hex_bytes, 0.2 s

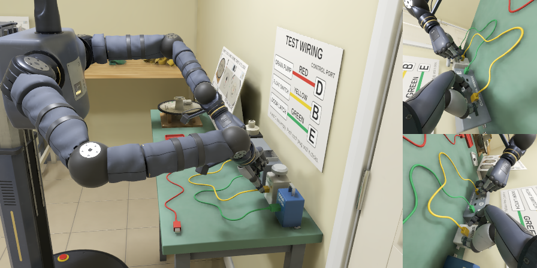R 173 505 882, 55 83 4, -6 -1 100, 15, tips 16 25 124, 15 68 125, 7 43 67, -10 41 60, -22 40 55. L 142 504 1077, 54 83 12, -24 1 97, 14, tips 16 -26 124, 16 -69 125, 6 -43 69, -10 -41 61, -22 -40 55. Camera 566, 1 38 92, 100 -3 0

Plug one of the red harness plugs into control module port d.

8787B67139317FE9C4D778008008008008008008008008008008108027F58098028698707196E6802657D898008008008008008008008068048017F47FE7F47F480B
